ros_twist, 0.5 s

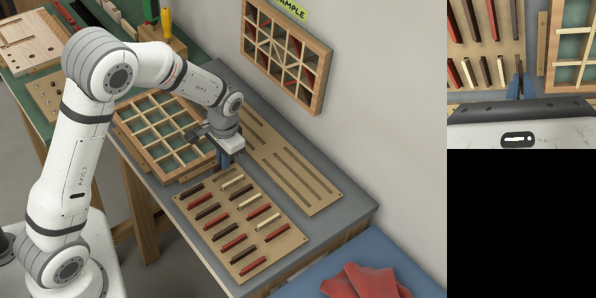R 483 191 42, 0 0 -100, -29 96 0, 7. Camera 196 -602 1049, 23 62 -75, 94 -34 0

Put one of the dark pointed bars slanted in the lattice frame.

twist: {linear: {x: -0.043, y: 0.186, z: 0.028}, angular: {x: -0.01, y: -0.01, z: 0.45}}
gripper: {position: 0.000}
